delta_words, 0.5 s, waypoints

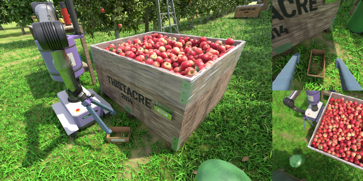R -253 829 776, 56 83 -2, -4 1 -100, 190. Camera 1048, -3 55 84, 100 5 0

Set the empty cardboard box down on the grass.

done
